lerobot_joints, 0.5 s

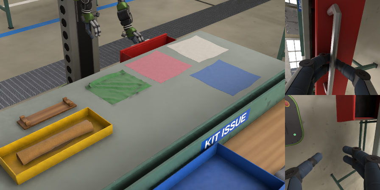R joints -33 -36 119 5 -91 32, 252 -141 841, 50 1 -87, 87 1 50, 44, tips 0 -31 146, 12 30 147, -12 30 146. L joints -31 -25 79 -26 -33 50, 374 151 734, 92 -1 -38, -38 1 -92, 0, tips 0 4 142, 12 0 143, -12 0 144. Torso joints 731. Base. Camera 1912 -1352 1724, -60 59 -54, 69 72 2
{"right_j1.pos": -33.4, "right_j2.pos": -36.3, "right_j3.pos": 119.4, "right_j4.pos": 5.3, "right_j5.pos": -91.5, "right_j6.pos": 32.4, "right_grip.pos": 35, "right_thumb_x.pos": 0.0, "right_thumb_y.pos": -31.1, "right_thumb_z.pos": 145.8, "right_index_x.pos": 11.5, "right_index_y.pos": 30.2, "right_index_z.pos": 146.6, "right_middle_x.pos": -11.5, "right_middle_y.pos": 30.2, "right_middle_z.pos": 146.2, "left_j1.pos": -30.9, "left_j2.pos": -24.7, "left_j3.pos": 78.7, "left_j4.pos": -25.9, "left_j5.pos": -32.5, "left_j6.pos": 49.6, "left_grip.pos": 0, "left_thumb_x.pos": 0.0, "left_thumb_y.pos": 4.1, "left_thumb_z.pos": 142.3, "left_index_x.pos": 11.5, "left_index_y.pos": -0.2, "left_index_z.pos": 143.4, "left_middle_x.pos": -11.5, "left_middle_y.pos": 0.3, "left_middle_z.pos": 143.7, "t1.pos": 730.9, "forward.pos": 0.0, "left.pos": 0.0, "turn_left.pos": 0.0}

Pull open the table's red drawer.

{"right_j1.pos": -33.6, "right_j2.pos": -36.3, "right_j3.pos": 119.3, "right_j4.pos": 5.3, "right_j5.pos": -91.4, "right_j6.pos": 32.5, "right_grip.pos": 35, "right_thumb_x.pos": 0.0, "right_thumb_y.pos": -31.7, "right_thumb_z.pos": 146.0, "right_index_x.pos": 11.5, "right_index_y.pos": 30.5, "right_index_z.pos": 146.6, "right_middle_x.pos": -11.5, "right_middle_y.pos": 29.9, "right_middle_z.pos": 146.1, "left_j1.pos": -41.7, "left_j2.pos": -29.4, "left_j3.pos": 82.7, "left_j4.pos": -27.8, "left_j5.pos": -37.1, "left_j6.pos": 61.1, "left_grip.pos": 0, "left_thumb_x.pos": 0.0, "left_thumb_y.pos": -20.2, "left_thumb_z.pos": 125.9, "left_index_x.pos": 11.5, "left_index_y.pos": 16.1, "left_index_z.pos": 133.6, "left_middle_x.pos": -11.5, "left_middle_y.pos": 17.5, "left_middle_z.pos": 132.9, "t1.pos": 731.3, "forward.pos": -0.1, "left.pos": 0.0, "turn_left.pos": 0.0}
